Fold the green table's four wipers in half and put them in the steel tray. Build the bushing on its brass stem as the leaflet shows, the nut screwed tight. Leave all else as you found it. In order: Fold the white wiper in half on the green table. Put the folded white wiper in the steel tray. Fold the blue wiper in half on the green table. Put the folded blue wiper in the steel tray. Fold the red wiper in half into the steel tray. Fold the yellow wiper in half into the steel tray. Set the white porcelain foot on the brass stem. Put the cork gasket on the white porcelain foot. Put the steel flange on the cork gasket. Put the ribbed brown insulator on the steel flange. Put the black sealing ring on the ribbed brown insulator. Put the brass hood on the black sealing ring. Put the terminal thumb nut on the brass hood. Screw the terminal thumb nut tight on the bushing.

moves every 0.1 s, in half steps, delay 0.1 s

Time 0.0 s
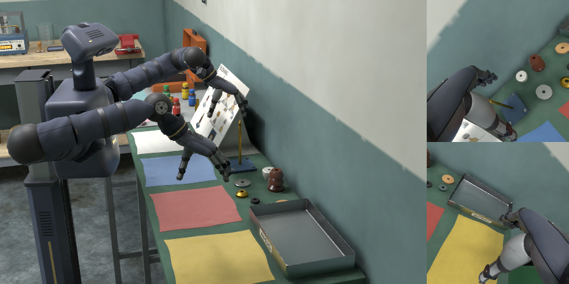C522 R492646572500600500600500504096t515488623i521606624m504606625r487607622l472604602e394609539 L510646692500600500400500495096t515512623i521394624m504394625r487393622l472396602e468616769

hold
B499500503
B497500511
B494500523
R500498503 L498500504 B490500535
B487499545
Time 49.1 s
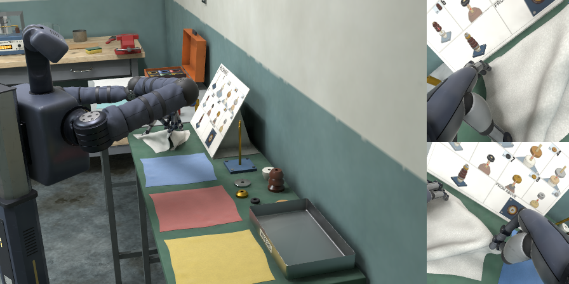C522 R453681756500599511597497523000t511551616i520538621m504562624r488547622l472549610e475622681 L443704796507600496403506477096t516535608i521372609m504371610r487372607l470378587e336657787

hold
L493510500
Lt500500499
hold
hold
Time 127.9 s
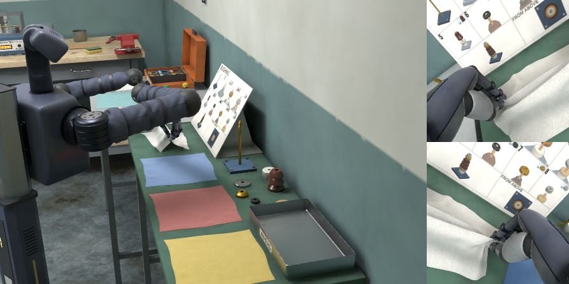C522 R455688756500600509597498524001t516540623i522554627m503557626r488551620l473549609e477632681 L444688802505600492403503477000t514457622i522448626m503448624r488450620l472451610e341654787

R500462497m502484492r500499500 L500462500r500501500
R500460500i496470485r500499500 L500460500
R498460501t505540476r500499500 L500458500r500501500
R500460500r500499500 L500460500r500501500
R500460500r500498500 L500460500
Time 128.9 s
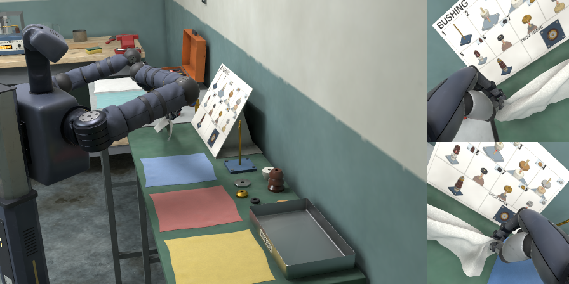C522 R455668756500600509597498524001t516540624i522555627m505557627r488547619l473549609e476621679 L444668802505600492403503477000t514457622i522448626m503448624r488452620l472451610e343644788

R500480500 L500480500r500502500
R500488500 L502488499
hold
Lr501502499
hold
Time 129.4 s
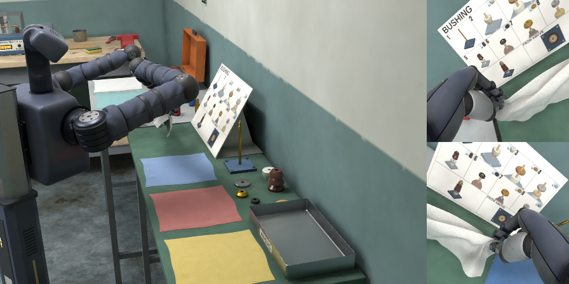C522 R455664756500600509597498524001t516540624i522555627m505557627r488546619l473549609e476619679 L444664802505600492403503477000t514457622i522448626m503448624r488454620l472451610e344642788

hold
R500500497 L495498496500498500500
R500498493500496500500 L491498491500494500500
R501496487500490500500 L486498483501490502500r500499500
R502494482500486500500e513492476 L481496477501486502500
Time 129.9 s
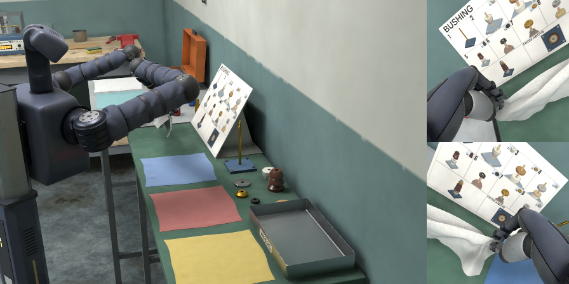C522 R455664755500600509597498526001t516540624i522555627m505557627r488546619l473549609e476619678 L443664800505600492403503474000t514457622i522448626m503448624r489456619l472451610e343642788

R504494478500486500500e517492468 L476494470500484500500
R503494476500484500500e517496468 L473494465500482500500
R500494476500480500500 L471494467501480502500
R501494477500480500500 L473494465501480502500
R503494476500480500500 L473494463500480500500
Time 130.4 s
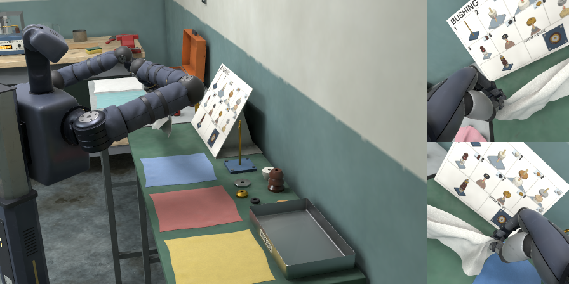C522 R455662749499600509591497541001t517540624i522555627m505557627r488546619l473549609e481618670 L437662792506600494409503459000t514457622i522448626m503448625r489455619l472451610e336641789

R503494476500480500500 L472494461500480500500
R501494477500480500500 L472492461498482501500
R499494478500480500500 L472492461498482501500e487484502
R499494478500480500500e507504478 L474494460500480500500e491486501
R499494478500480500500e512498465 L474494460500480500500
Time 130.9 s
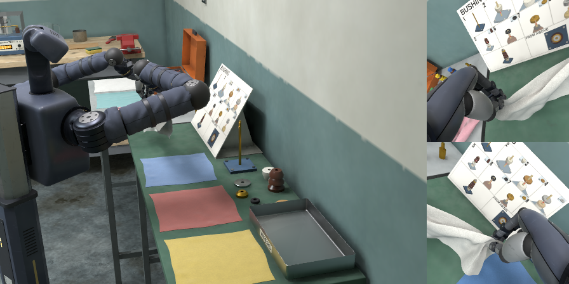C522 R456661743497600509582497557001t517540624i522555627m505556626r488546619l473549609e485619661 L429661782507600495418503443000t514457622i522448626m503448625r489455619l472451610e331639790

R499494478500480500500 L475494459500480500500
R499496478500482500500 L474496460500480503500
R499494481500482500500 L477494460500482503500
R500494483500482500500 L479494464500484500500
R498494487500486500500 L483496470500486500500
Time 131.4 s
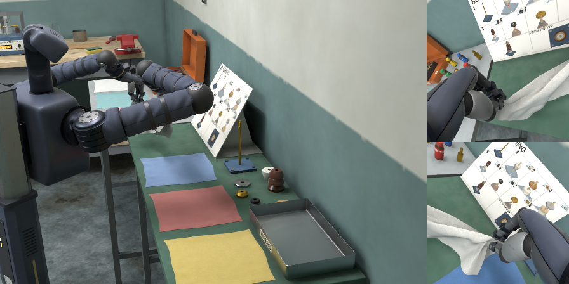C522 R455659738496600508571497570000t518540624i522555627m505556626r488546619l473549609e488619652 L422659771508600496429503429000t514457622i522448626m503448625r489455619l472451610e332637790

R499496491498490501500 L487496478500490500500
R499500496498494501500 L492498486498494501500
R500500497
L500500500
L500500500501500502500
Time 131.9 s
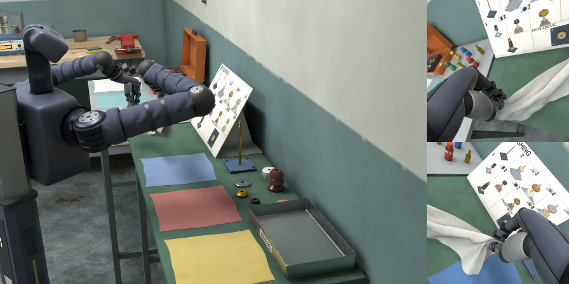C522 R455659736495600507566498575000t518540624i522555627m505556626r488546619l473549609e489620648 L420659767508600496434502424000t514457622i522448626m503448625r489455619l472451610e333636790

hold
hold
B500500499
B500500494
B500500488
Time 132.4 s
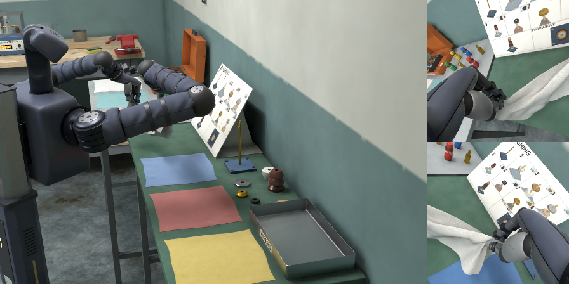C522 R455659736495600507566498575000t518540624i522555627m505556626r488546619l473549609e489620648 L420659767508600496434502425000t514457622i522448626m503448625r489455619l472451610e334636790

B500500481
B500500474
R502500499 B500500468
B500500463
B500500457
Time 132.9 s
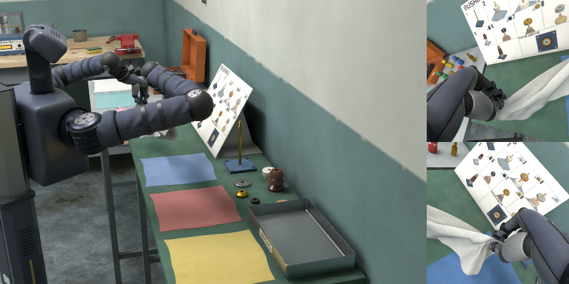C522 R462659727496600508573498569000t518540624i522555627m505556626r488546619l473549609e488620638 L430659761507600496428502431000t514457622i522448626m503448625r489455619l472451610e344636791

L502498499 B500500451
R500500497 B500500446
Lt507465479 B500500442
B500500437
B500500432
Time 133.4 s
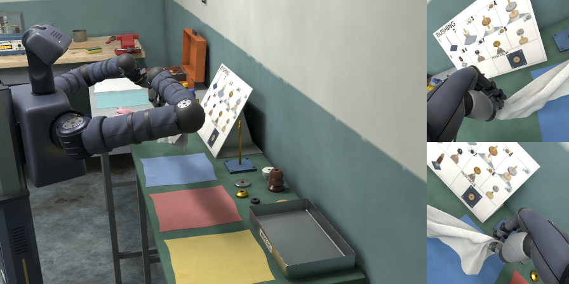C522 R474659704497600508585498553000t517540624i522555627m505556626r488546619l473549609e482620613 L449659744506600494416502446000t514456622i522448626m503448625r489455619l472451610e369636791

B500500428
L500500497 B500500426
B500500423
B500500420
R499498498 Lm502512494 B500500417
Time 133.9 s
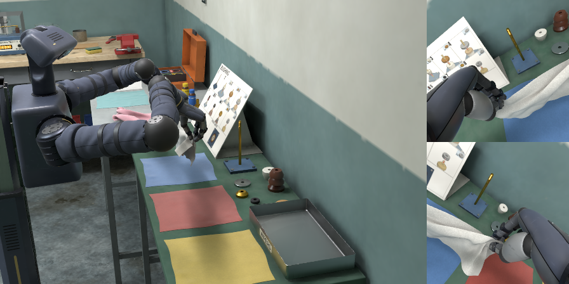C522 R482659670500600509596498528000t516540624i522555627m505556627r488546619l473549609e465620581 L469659715505600493404502472000t514456622i522448626m503448625r489455619l472451610e405636782

B500500416
B500500414
B500500414
B500500414
B500500414
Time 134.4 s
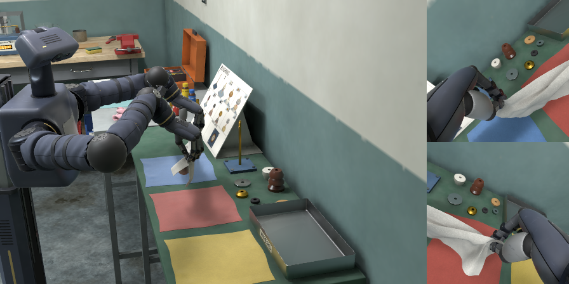C522 R479659629503600508600498496001t516540624i522555627m505557627r488546619l473549609e436620550 L481659676502600492400502503000t515456622i523448626m508447625r489455619l472451610e441636760

L500500500499502498500 B500500414
B500500416
L498500501500500500500 B500500418
B500500420
R500500500 B500500423
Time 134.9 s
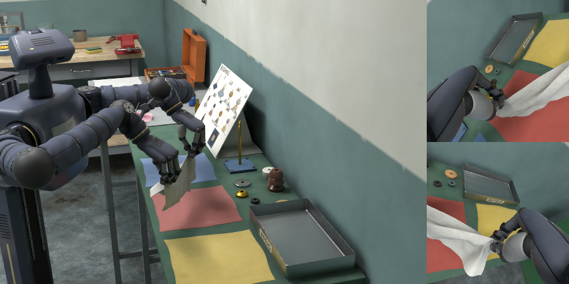C522 R464659592505600507594498465000t515540623i522554627m505557627r488546619l473549609e398620531 L481659636499600491406503534000t515456622i523448626m508447625r489455619l472451610e469636729

B500500426
B501500429
B501500433
B500500438
L501498502 B499500443
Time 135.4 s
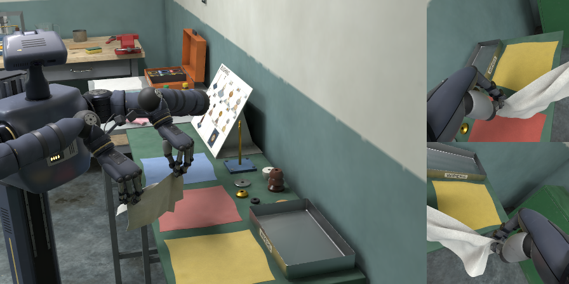C522 R443659565507600506581498442000t514540623i522554627m505558627r488546619l473549609e362620524 L471659603497600492419502558000t514456622i523448626m508446626r489455619l472451610e484636695

L500498503m497514493 B500500448
R500500503 B500500453
B500500459
R501500502 B500500465
B500500471
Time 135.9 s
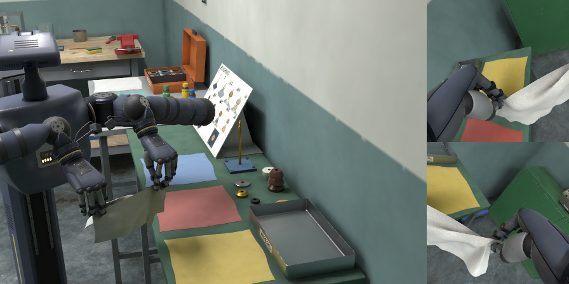C522 R426659551508600504569498428000t514540623i522554627m505558627r488546619l473549609e337620525 L459659584496600492430503572000t513455622i522448626m504446626r489455619l472451610e489636670

R501498502 B500500477
L502500503 B500500483
R503500500 B500500489
B501500496
B507500500
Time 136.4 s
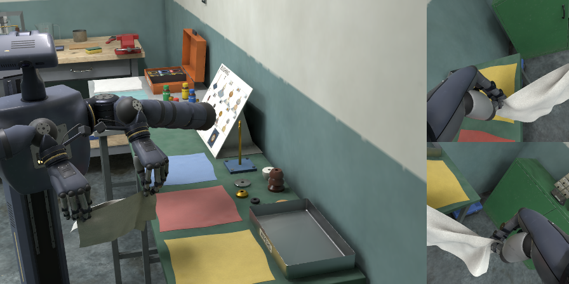C522 R418659547508600504564498424000t514541623i522554627m506558627r488546619l473549609e327620527 L454659577495600493435503576000t513455622i522448626m504446626r489455619l472451610e489636660

B518500501
B531500500
L505504494 B542500500
B551500500
B559500500
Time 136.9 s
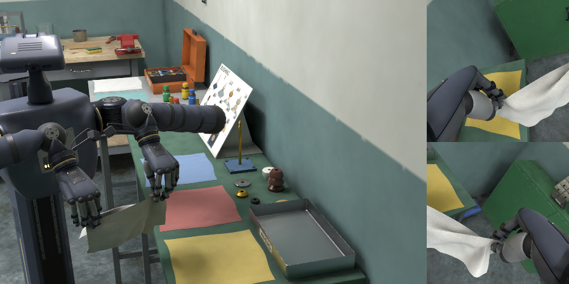C522 R428659536508600504564497424000t514541623i522554627m506558627r488546619l473549609e335620518 L464659566495600492435503576000t513455622i522448626m504446626r489455619l472451610e497636651

B563500500
B564500500
B563500500
B559500500
B552500500
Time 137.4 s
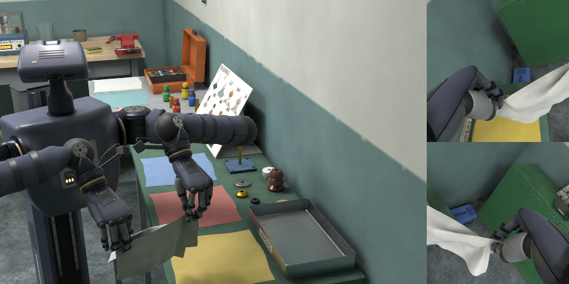C522 R450659510508600504564498424000t514541623i522554627m506558627r488546619l473549609e356620493 L486659540495600493435502576000t513455622i522448626m504446626r489455619l472451610e519636626

B543500500
B532500500
B519500500
B507500501
B501500507
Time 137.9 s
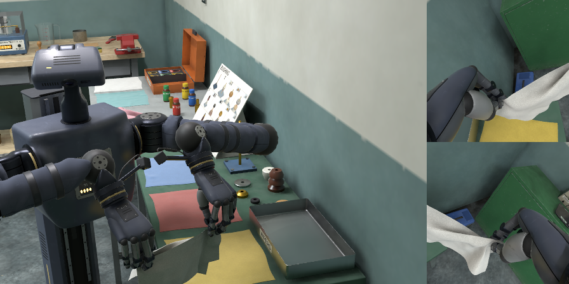C522 R462659496508600504564498424000t514541623i522554627m506558627r488546619l473549609e370620477 L498659526495600493435502576000t513455622i522448626m504446626r489455619l472451610e532636610

B499500518
B499500530
R506502501 L506502501500498500500 B500500540
B500500549
B500500558
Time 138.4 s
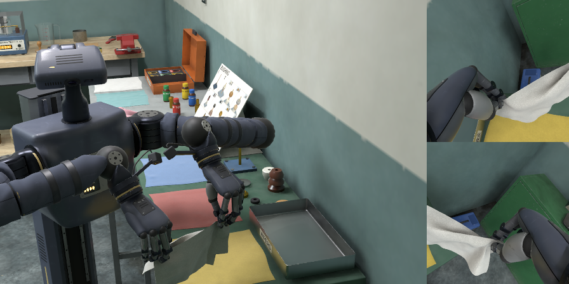C522 R470659502508600504570498429000t514541623i522554627m505558627r488546619l473549609e380620475 L503659535496600492429503570000t513455622i522448626m504446626r489455619l472451610e532636620

R500498503 L500498503e501494504 B500500565
B500500571
R501500502500498500500 B500500576
L500500503 B500500579
L500500503 B500500580
